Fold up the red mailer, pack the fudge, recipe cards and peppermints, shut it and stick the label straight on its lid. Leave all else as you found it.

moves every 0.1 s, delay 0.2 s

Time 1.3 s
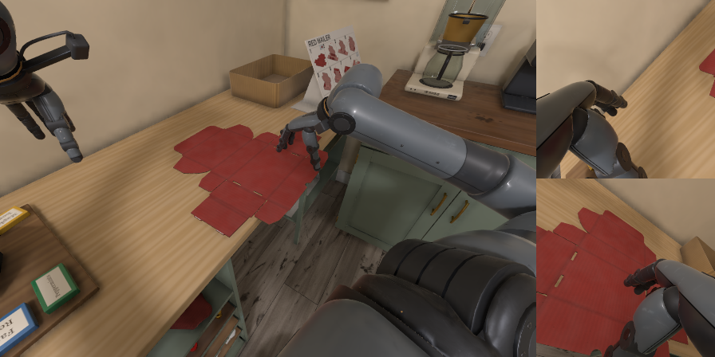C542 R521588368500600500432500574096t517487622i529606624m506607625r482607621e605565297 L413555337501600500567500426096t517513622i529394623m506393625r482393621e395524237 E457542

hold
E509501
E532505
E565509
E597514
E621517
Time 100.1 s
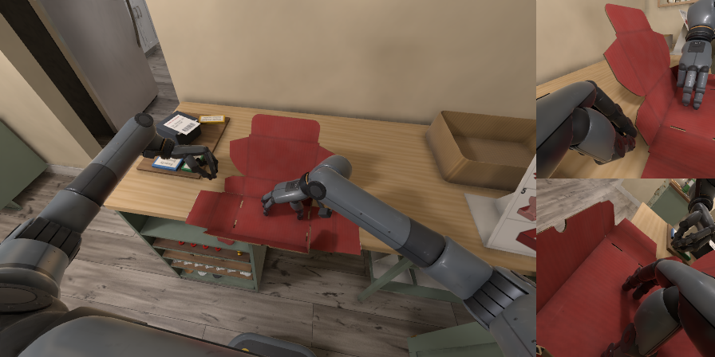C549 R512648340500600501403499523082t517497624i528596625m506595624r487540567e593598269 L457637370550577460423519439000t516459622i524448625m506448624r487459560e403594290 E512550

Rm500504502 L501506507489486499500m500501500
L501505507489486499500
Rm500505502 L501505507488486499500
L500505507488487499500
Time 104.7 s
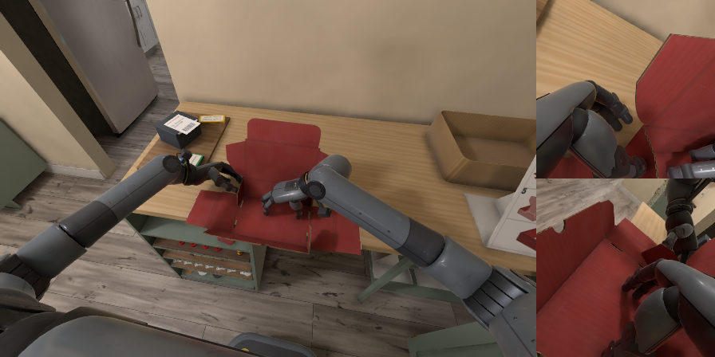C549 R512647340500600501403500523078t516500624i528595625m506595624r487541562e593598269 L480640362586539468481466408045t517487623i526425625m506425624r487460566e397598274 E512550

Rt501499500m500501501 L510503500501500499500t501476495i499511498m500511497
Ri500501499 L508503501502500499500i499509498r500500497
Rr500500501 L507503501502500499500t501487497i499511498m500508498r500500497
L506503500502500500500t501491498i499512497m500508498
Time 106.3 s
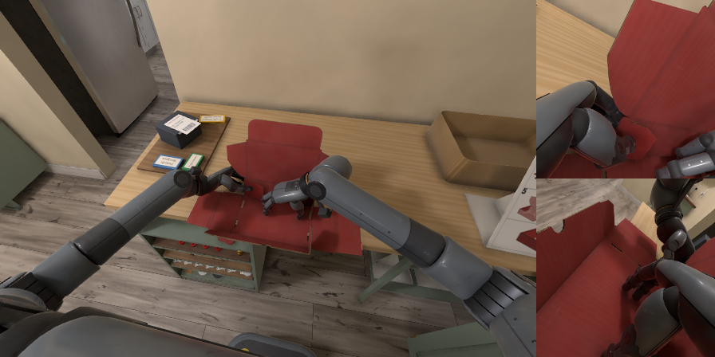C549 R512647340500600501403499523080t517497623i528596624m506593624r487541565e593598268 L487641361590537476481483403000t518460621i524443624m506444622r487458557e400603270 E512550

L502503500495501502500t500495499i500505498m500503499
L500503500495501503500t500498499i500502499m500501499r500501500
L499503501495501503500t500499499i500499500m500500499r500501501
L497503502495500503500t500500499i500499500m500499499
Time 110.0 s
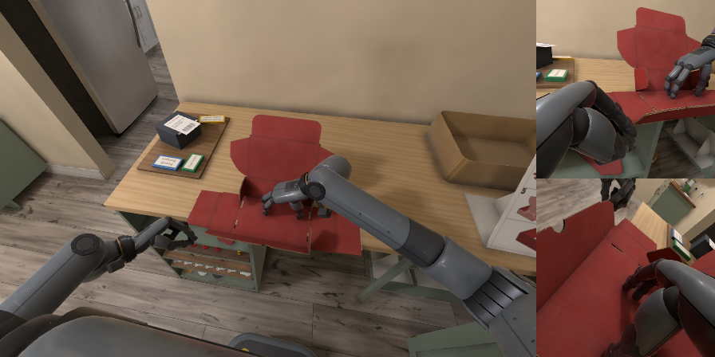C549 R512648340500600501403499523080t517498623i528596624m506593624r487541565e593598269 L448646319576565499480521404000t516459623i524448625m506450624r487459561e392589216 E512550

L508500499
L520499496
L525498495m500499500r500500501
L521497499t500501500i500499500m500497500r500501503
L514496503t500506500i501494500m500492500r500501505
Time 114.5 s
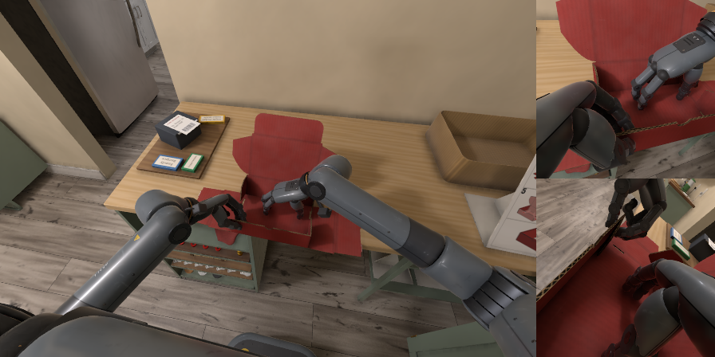C549 R512647340500600501403499524081t517498623i528596624m506594624r487541565e593598269 L481638326561576479479491403002t517462621i525442623m506443623r486458556e402608235 E512550

L493499496511500498500t499500499i500501499m500501499r500501501
L491498497510499498500r500501501
L489496497508499498500t499499499i500499500m500499500
L488493496507500499500
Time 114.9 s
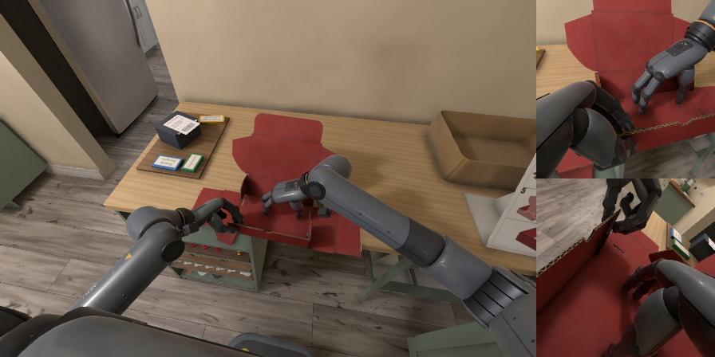C549 R512647340500600501403499524081t517498623i528596624m506594624r487541565e593598269 L478637324564576492480507402005t516465622i525443622m506444622r487458557e402605225 E512550

L487489495505501499500t500498499i500499500
R502509498t500507501i500495501m500499501 L488488496503500500500t500506500i501493500m500492500r500500501e483480494
R503506498t500513501i499492501m500496501r500500498 L492490497t501513501i501485501m500487501r500501505e475475503
R503502498t501520501i499490501m500493501r500500497 L493492499500498502500t501516502i501486502r500502506e462461517
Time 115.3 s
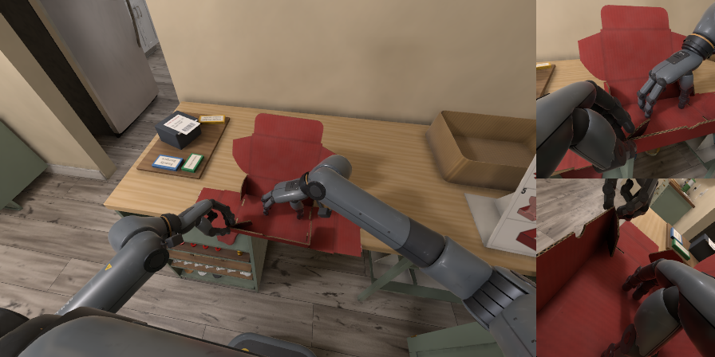C549 R512647340500600501403499524079t517498624i528594625m506594624r487541565e593598268 L473633322564577498480514403012t516467621i525438622m506439623r487458558e397598220 E512550

R502499498t501520500i499492500m500491500 L494491499501499502500t501509502i501492502m500492502r500502506e451440533
R501496499499501500500t501514500i500494500r500500497 L498490495500502500500i500499501r500500505e460439535
R500494499t500492499i500502499m500501500r500500504 L499490494e478456523
R501494499i500504499 L494494495502504502500m500499500e487466514
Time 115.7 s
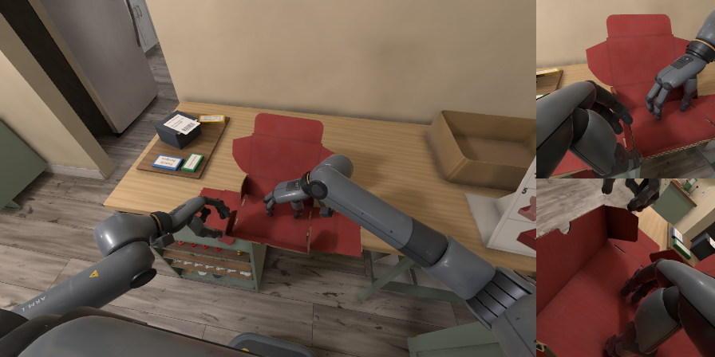C549 R513646339500600500403500524052t517517624i527585625m506586624r487541562e594597268 L471629321563578498480514403035t517479624i526427625m506429624r487460564e380576231 E512550

R503496498t500492499i500500499m500499500 L487499496507510504500r500500501e489463514
R503499498t500498500i500499500m500499500 L483502498509513505500
R503501499500501500500t500501500m500499500 L482503500509514506500
R503501499t500503500i500498500m500499500 L482503500509514506500
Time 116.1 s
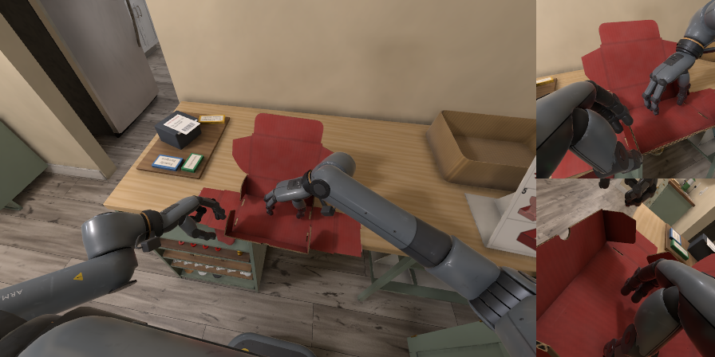C549 R513645339500600500403500524063t517507623i527586624m506587624r487541567e595597267 L466628320558581497467520408034t517479624i526428624m506428625r487460566e374560238 E512550

R503500498500501500500t500507500i500496500m500497500r500500499 L482503499509514506500
R503500497t500502500i500497500r500499500 L482503498509514506500
R503500498t500504500i500498500 L483502498508514505500
R502500499500501500500t500512499i500493500m500494499r500500498 L483503498508514505500e501484509
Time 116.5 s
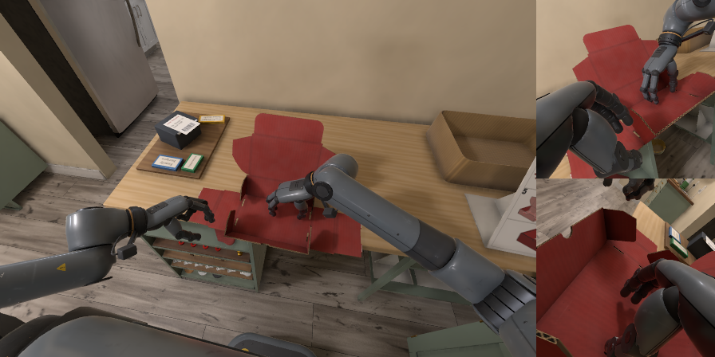C549 R515645338500600500403500526056t517511624i527583625m506585624r487540566e596597266 L457629319550587498446529421034t517479624i526428624m506428625r487460566e374546245 E512550

R502501499t500502500i500497500m500497500r500501500 L482503498509514506500e502492505
R503501498t500504500i500495500m500495500 L482503498509514506500e501496502
R503500498500501500500i500497500m500496501r500500501 L482503498508514506500e500498500
R503500498t500503500i500495500m500495500 L482502498508514506500e500499499
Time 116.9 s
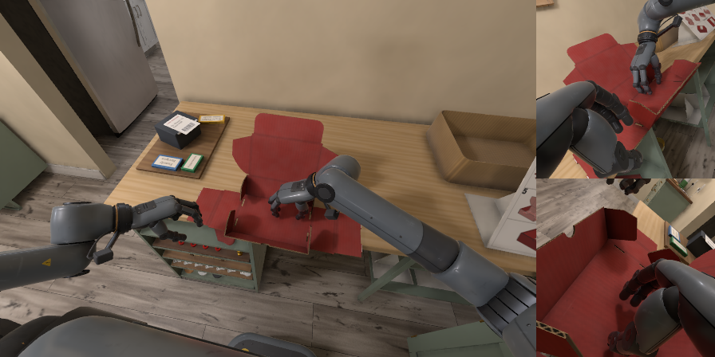C549 R516645337500600500404500527047t517516623i526579625m506581624r487541566e597597265 L449630319542591500428533439034t517479624i526428624m506428625r487460566e374541247 E512550

R503500498t500503500i500495500m500495500 L482502498509514506500e500501498
R503500498t500504500i500495500m500495500 L481504497509513505500e499504494
R502501498500501500500t500504500i500496500m500495500 L481507497508511505500e499507494
R502501498t500504500i500495500m500495500 L481513494507506503500e499516486
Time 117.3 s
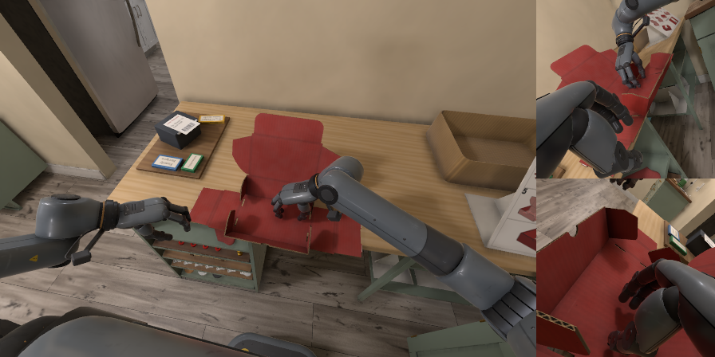C549 R517645336500600500404500528038t517519624i526573625m506575624r487540566e598597263 L440631318534594505415533460034t517479624i526428624m506428625r487460566e374542245 E512550

R503500498t500504500m500495500 L482521489505499501500e499525474
R503501498500501500500t500504500i500495500m500495500 L481529485504493499500
R502503498t500504500m500495500 L481536482504488496500
R501508498t500504500m500497500 L481540480503484495500
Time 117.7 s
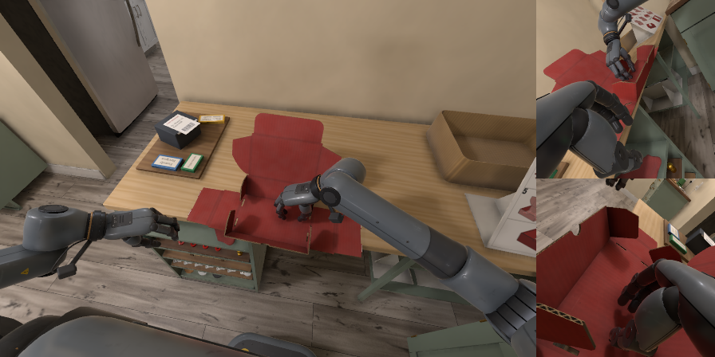C549 R518646335500600500404500529027t517524624i525567625m506568624r487540566e599597262 L431643313532593515415536462034t517479624i526428624m506428625r487460566e374551235 E512550

R501513500i500498500 L481541480502483495500
R501512500t501510498i500495499m500496499r500500498 L487531484502488497500
Rt501517496i499492498m500493498r500500497 L495514494501495499500
R500512500499500500500t501515496 L499503501
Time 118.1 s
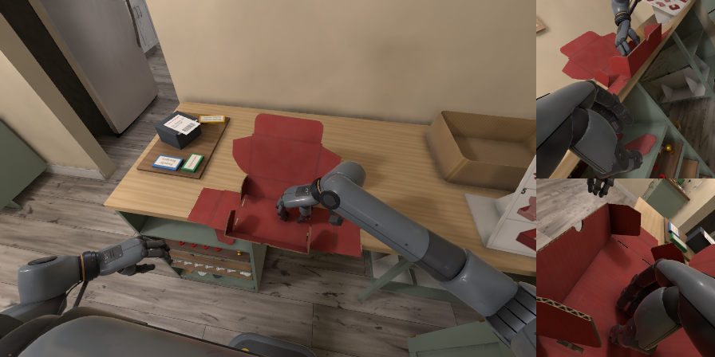C549 R519647336500600501404500529022t517526623i525565624m506565624r487540566e599598263 L425657307534591525426542447034t517479624i526428624m506428625r487460566e380567221 E512550

Rt501508499i500499500m500499500r500500497
Rt499499501i501506502m500506502r500500503
Rt499496502m500506502
Rt499496502i501507502
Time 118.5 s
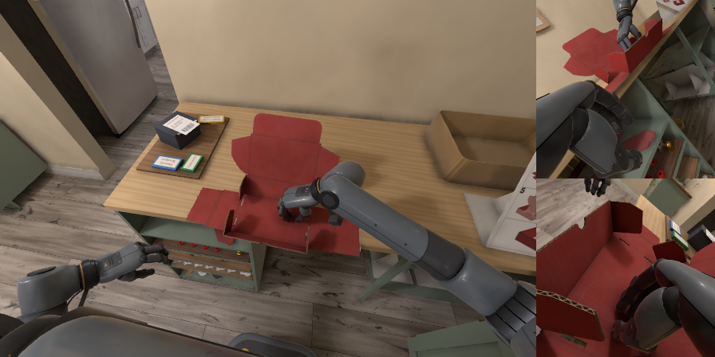C549 R519647336501600500404501530013t518531623i525560623m506561624r487540563e598598263 L424657306534591525427542447034t517479624i526428624m506428625r487460566e380567220 E512550

Ri501506501 L499500501
Ri501506501 L500500502
L500500502
Ri500504501
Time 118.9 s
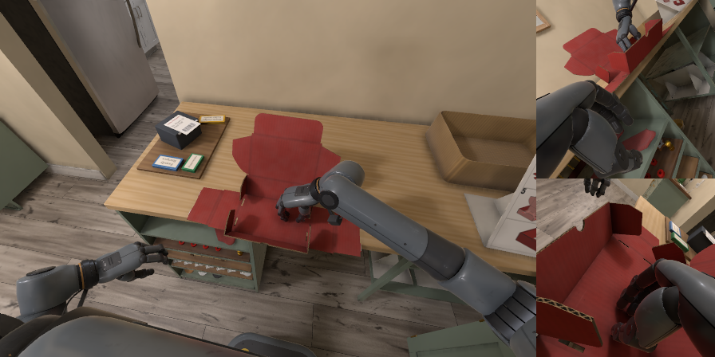C549 R518647336501600500404501529021t517528624i525566625m506565625r487540567e598598263 L424657306534591525427542447034t517479624i526428624m506428625r487460566e380567220 E512550

hold
Rt499499500 Lt501500500i500499500
Lt518491500i501488501m500494502r500500502
Ri500503500 Lt543472491i504463496m500472503r500499519
R502512500 Lt551452475i506443482m500448497r498470549
Lt535439460i506448476m500436483r494419544
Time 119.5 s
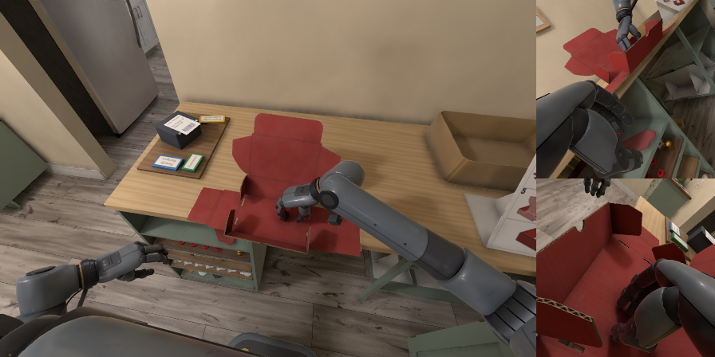C549 R518647336501600500404501529021t517527624i525566625m506565625r487540567e598598263 L424657306534591525427542447037t535471624i527415625m506420627r487461571e380567220 E512550

Lt502441458i504467478m500452480r491400513
Lt489462472i502484486r493426487
Ri500501501 Lt487483488i501492492m500490491
Lt491494497i500496496m500492492r499491492
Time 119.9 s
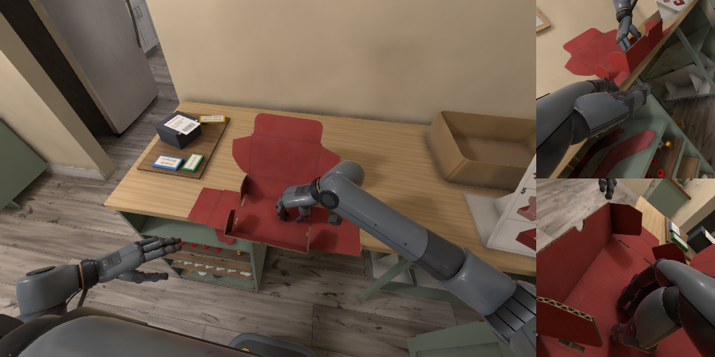C549 R518647336501600500404501529022t517528624i525567624m506565625r487540567e598598263 L424657306534591525427542447031t571409581i533363602m506358612r480375613e380567220 E512550

Ri500500501 Lt495497498i500498498m500493493r499494494
Rt499500501 Le507512491
Rt499500500 Le513520484
Rt499501500 Le515522484
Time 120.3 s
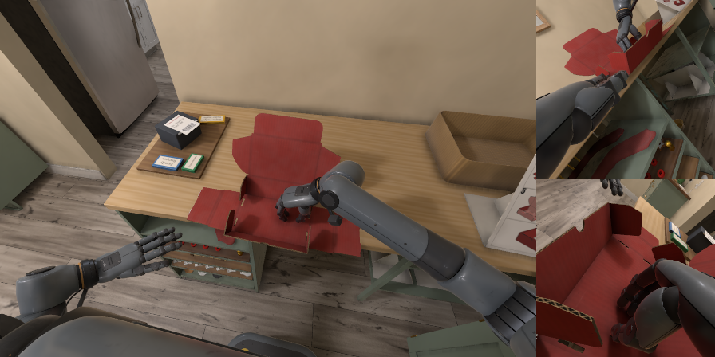C549 R518647336500600500404500529022t517527624i525566625m506565625r487540567e598598263 L424657306534591525427542447028t558397574i533358596m506348602r478356598e381569218 E512550

Le517523484
Ri500501500 Le520526485
Le522527487
Rt499501500 L500501502e524527489
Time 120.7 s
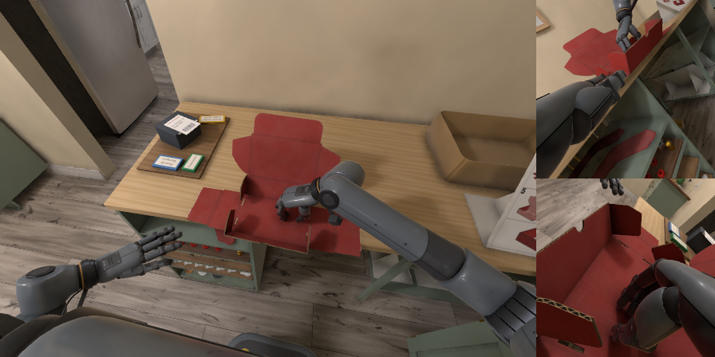C549 R518647336500600500404500529022t517527624i525566625m506565625r487540567e598598263 L424657306534590525427543447028t558397574i533357596m506347601r478356597e389579211 E512550

Rt499501500 L500501502499500500500e525527491
Ri500499500 Le527528493
L500501501e522521496
Rt499502500 Le510509498
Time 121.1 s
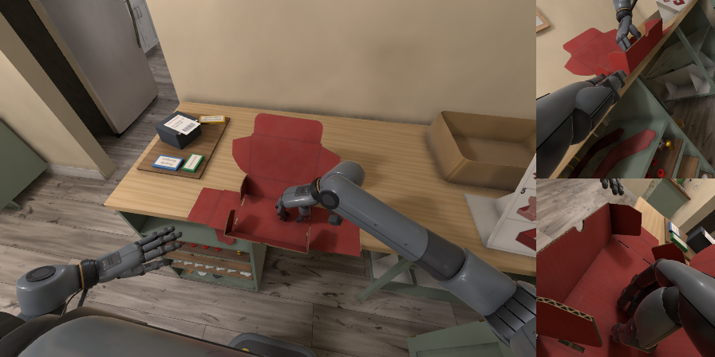C549 R518647336500600500404500530022t517527624i525566625m506565625r487540567e598598263 L424657306534590525427543447028t558397574i533357596m506347601r478356597e400591206 E512550

hold
hold
hold
R501503499500502500500t499497500i500504500m500505500
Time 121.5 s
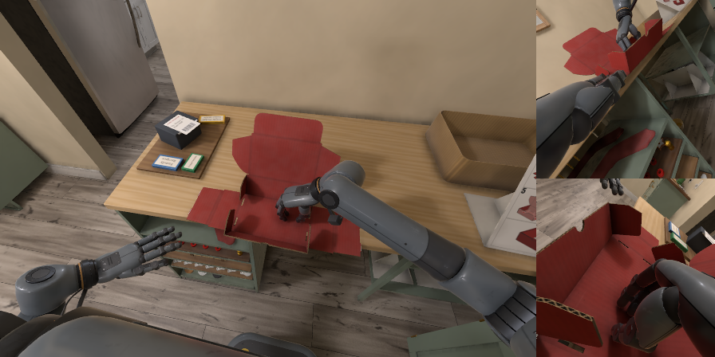C549 R518647336500600500404500530022t517527624i525566625m506565625r487540567e598598263 L424657306534591525427543447028t558397574i533357596m506347601r478356597e403594206 E512550

R499495499500503500500t499498500i500503500m500503500
R494493498t500491500i501509499m500508500
R490495496500501501500t501498500i500502500m500501500
R489499495t501494500i500505500m500505500
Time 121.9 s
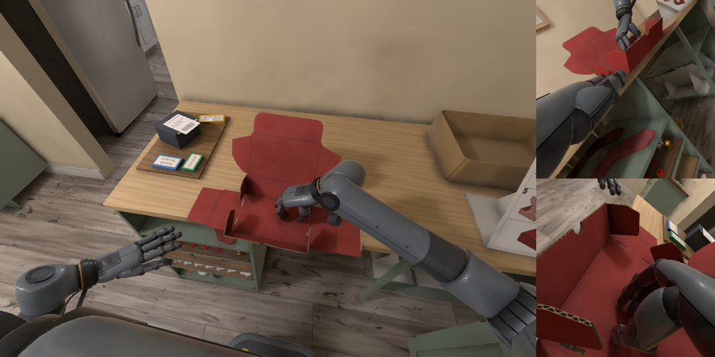C550 R517645335500600500405500532028t516525624i526570625m506569625r487540567e598598261 L424657306534591525427542447028t558397574i533357596m506347601r478356597e403593205 E512550

R489500496t501498500i500500501m500501500
R488500497t500493500i501506500m500507500
R489500496500501500500t500499500i500501500m500501500
R489499496t500494500i501506500m500506500
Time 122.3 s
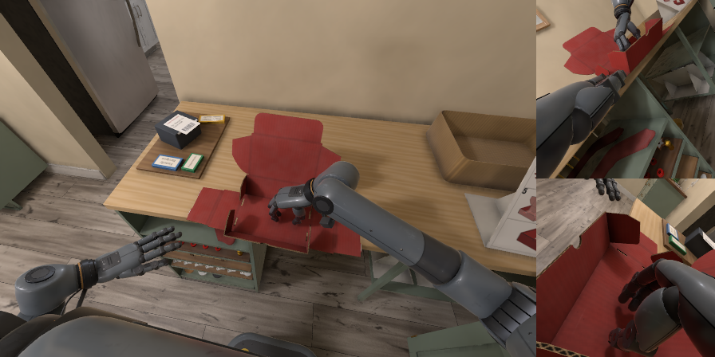C549 R512645333500600500405500533037t517520624i526574625m506574625r487540567e596599262 L424657306534591525427542447028t558397574i533357596m506347601r478356597e403593205 E512550

R489499496t500499500i500501500m500501500
R489500496t500493500i501506500m500507500
R489501495t500499500i500501500m500501500
R487503490500501500500t500494500i501506500m500506500
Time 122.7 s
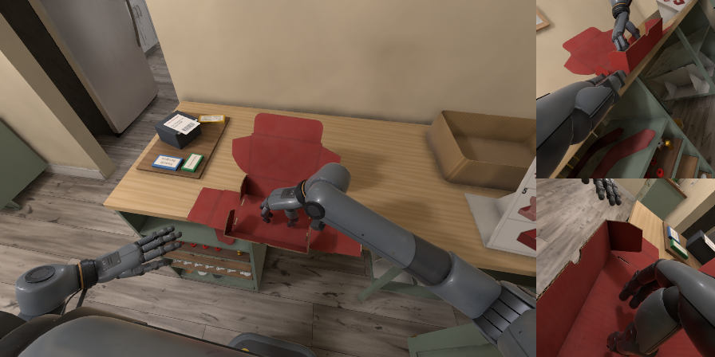C549 R507645331500600500406500534048t517514624i527580625m506580625r487540567e594601263 L424657306534591525427542447028t558397574i533357596m506347601r478356597e403593205 E512550

R485505484t500495500m500505500
R489506483i500505500
R495507485500499500500 L500500500
R500505486500496500500
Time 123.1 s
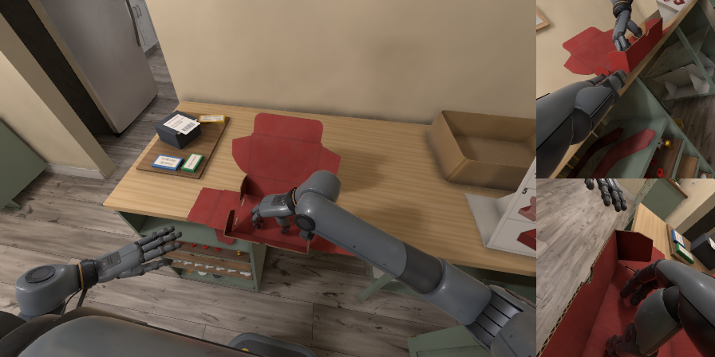C549 R502646326500600500406500534058t517510624i527584625m506584625r487540567e592603261 L424657306534591525427542447028t558397574i533357596m506347601r478356597e403593205 E512550

R501502487500495499500i500499500m500499500
R503496496m500499500
R504489506499498500500t500503500m500497500
R507490510t500504500m500498500
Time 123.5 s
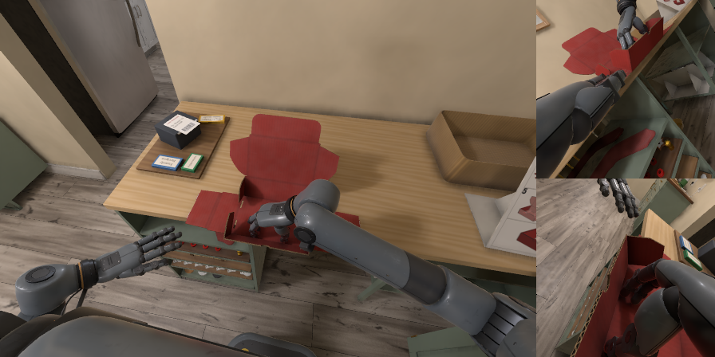C549 R502646321500600500405500530059t517509624i527585625m506584625r487540567e594603260 L424657306534591525427542447028t558397574i533357596m506347601r478356597e403593205 E512550

R509497507t501513499i500495500m500494499r500500497
R510500505t500503500i500496500m500496500r500499500
R510500505t500504500i500496500m500495500r500500501
R510500505500499500500i500495499m500497500r500500502
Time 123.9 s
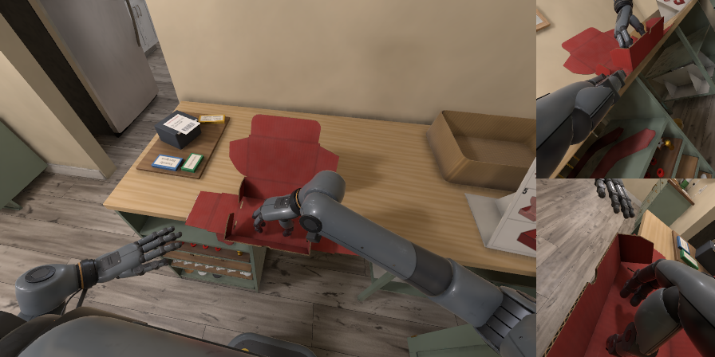C549 R505644325500600500404500529046t517517623i527581625m506580624r487540565e596601261 L424657306534591525427542447028t558397574i533357596m506347601r478356597e403593205 E512550

R510500505t500506499i500497499r500501500
R510500506t500501500i500498500m500498500
R510500505t500504500i500496500m500496500
R510500505500499500500t500503500m500496500
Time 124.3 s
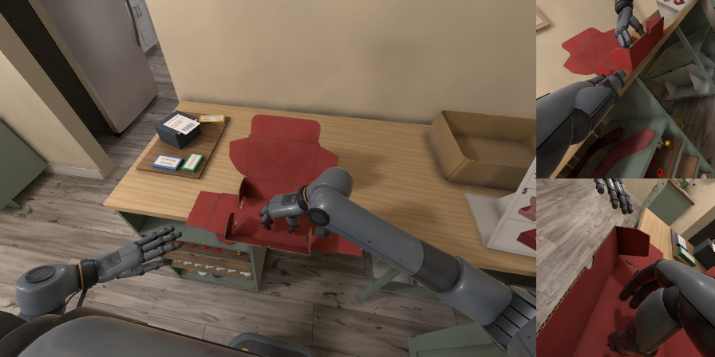C549 R510644327500600500404500528041t517519623i526577624m506576624r487541566e598599261 L424657306534591525427542447028t558397574i533357596m506347601r478356597e403593205 E512550

R510500505t500504500i500495500m500495500r500499500
R510500505t500504500i500496500m500496500
R510501506t500503500i500496500m500496500
R510504510t500503500i500496500m500496500
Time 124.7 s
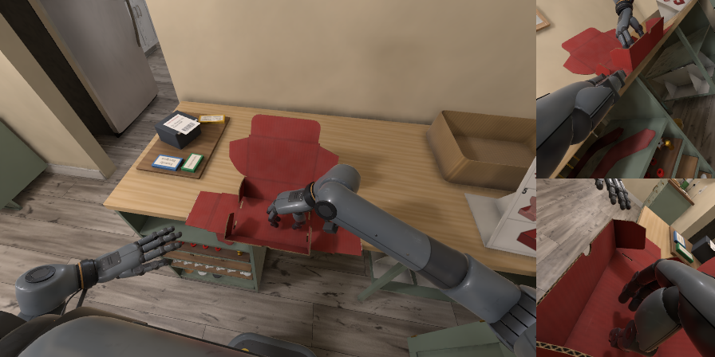C549 R515644329500600500404500527031t517523624i526572624m506571624r487540566e599598260 L424657306534591525427542447028t558397574i533357596m506347601r478356597e403593205 E512550

R510508512t500504500i500496500m500496500
R506512509t500504500i500496500m500496500
R502514503t500506499r500500499
R501511500t501514496i500494498m500494498r500500497
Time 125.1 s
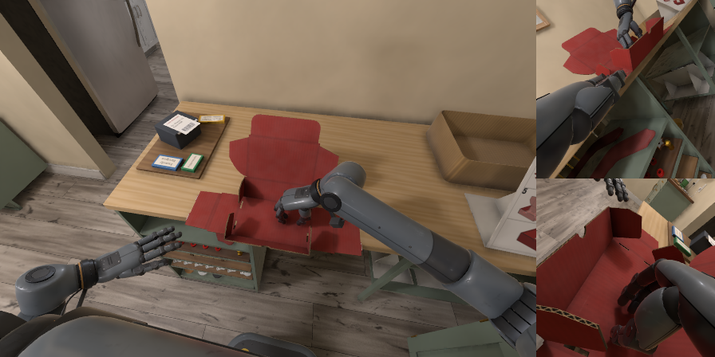C549 R518647334500600500404500527024t518526624i525567624m506566624r487540566e599598262 L424657306534591525427542447028t558397574i533357596m506347601r478356597e403593205 E512550

R500512499t501520494i499491498m500492497
Rt501514496i500494498m500495498r500500497
Rt501510498i500498500r500500497
Rt500499501m500501501r500500497 L500504502500499500500
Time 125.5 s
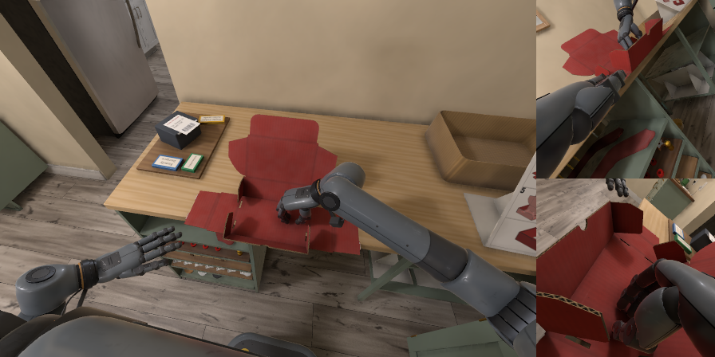C549 R518648334500600500404500527003t518539620i525558622m506559622r487540563e599598262 L424657306534591525427542447028t558397574i533357596m506347601r478356597e403594206 E512550

R502508499t499495503i500505503m500503502r500500497 L504521503500494500500
Rt499494503m500504502r500500497 L509537506500489500500
Rt499492503i501506503r500501498 L513530512500489500500
Rt499491503m500504502r500502499 L516515517500491500500
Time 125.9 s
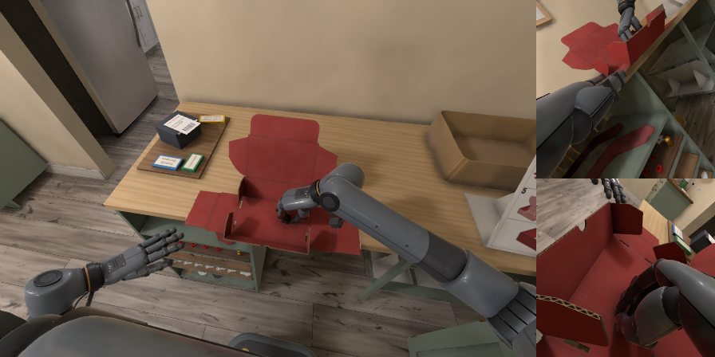C549 R518648334500600500404500527001t518541620i524557622m506560622r487540560e599598262 L426666307532590528432543441028t558397574i533357596m506347601r478356597e407598206 E512550

Rt499490503i501507502m500504502r500501501 L518505520500492501500
Rt499489503i501508502r500500503 L519499519500494501500
Rr500499504 L512488513500497500500
Rm500504502 L505478506500500500500
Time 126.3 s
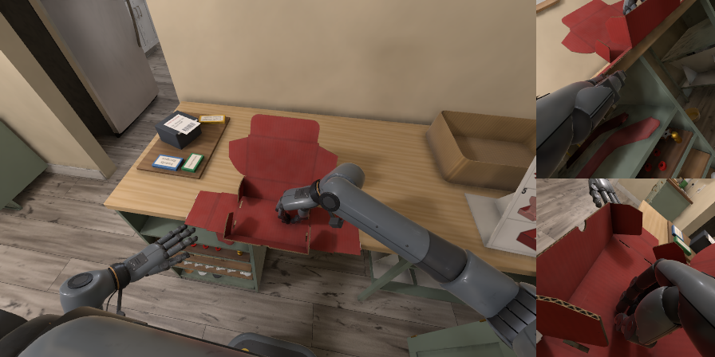C549 R518648334499600500404499527001t518541620i524557622m506560623r487541560e599598262 L433669315528591531439542433028t558397574i533357596m506347601r478356597e411602208 E512550

Rr500500503 L500475509500505500500e486493505
Rt498489503 L500476516500509500500
Rr500500502 L502478520499513501500
Rm500504502 L504478521498515501500
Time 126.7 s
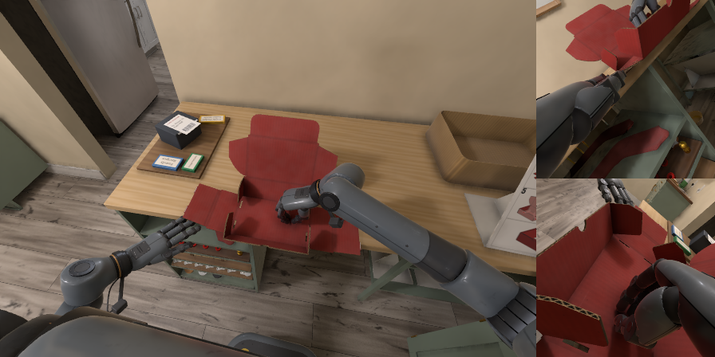C549 R518648334500600500404499527004t518539621i525559622m506561623r487541564e599598262 L435658320531591528433542438027t558397574i533359598m506347602r478356597e405600211 E512550

L508479520498516502500
Ri500505502 L511480520498517503500
Rr500500501 L513481522498517503500
Rm500504501 L514483523498517503500i500497497
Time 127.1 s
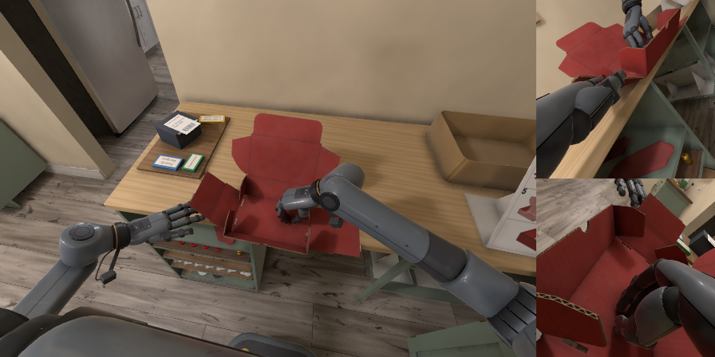C549 R518648335500600501404499527006t518538621i525560623m506561623r487541565e599598262 L439649328533593518418538457027t558397574i533359598m506347601r478356597e394597226 E512550

L516484521498516503500
L519486518498515503500i500497497
L523488513499515503500i500498497e499500536
L526490509499514504500
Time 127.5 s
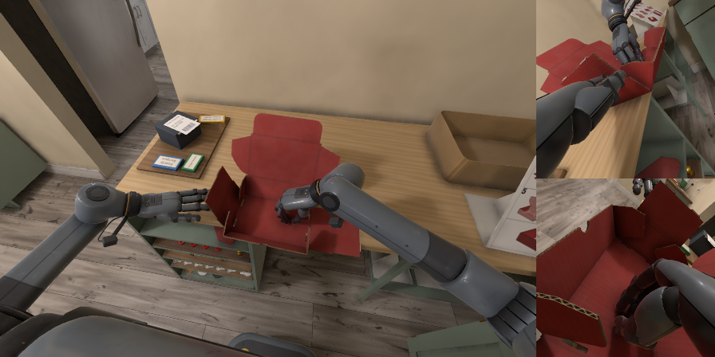C549 R518647334499600501404499527007t518537621i525560623m506563623r487541566e599598262 L446643336532595507408533478028t558397574i533357596m506347601r478356597e389595246 E512550

L524491508499514507500i500498498
L520490509499515510500i500499499
L520491510499515511500i500501502
L522494509500514511500i500502502
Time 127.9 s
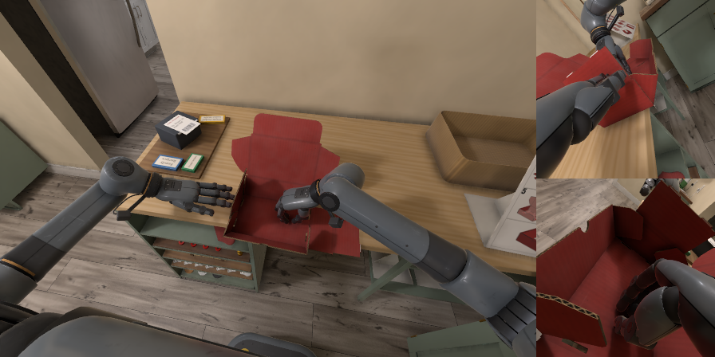C549 R518648334500600501404499527007t518537621i525560623m506563623r487541566e599598262 L456638339521598500402521499028t558397574i534356595m506348603r478356597e389593262 E512550

L524496508501513512500m500498498
L524498506501511514500
L520500504502507516500m500498498
L517503501503504518500
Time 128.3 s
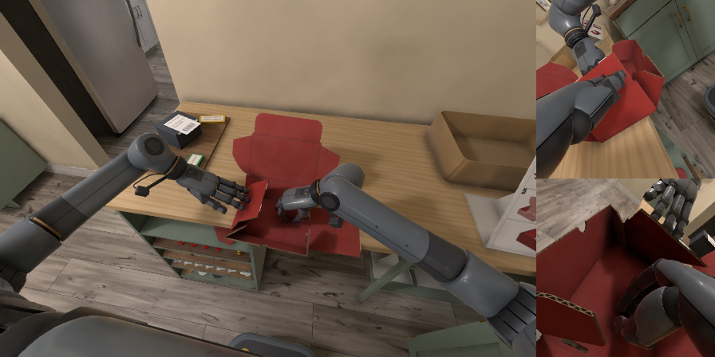C549 R518648334500600501404500527007t518537621i525560623m506563623r487541566e599598262 L465636342502600500402502517028t558397574i533357596m506347601r478356597e392590278 E512550

L512506500503502519500
L507506500503501517500
L500497501501500505500m500502502
R502509498t499491502i501506501 L493486502498500493500m500502502
